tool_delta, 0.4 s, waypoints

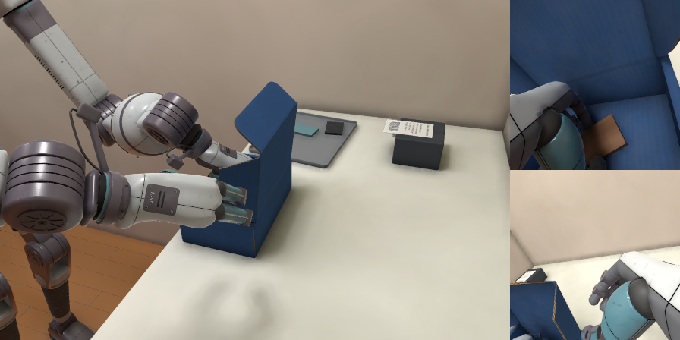R -75 384 526, 27 64 72, 94 -1 -35, 34, tips 22 30 153, 30 85 155, 6 85 154. L -60 565 738, 0 100 -1, -99 0 -17, 31, tips 24 -23 136, 24 -93 137, 9 -56 81. Base. Camera 1370, -3 53 85, 100 5 0

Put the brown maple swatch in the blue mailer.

R500500500500500500499t500500500i500500500 L499501472500500500502t499501502i500498502m500500500 B500500500
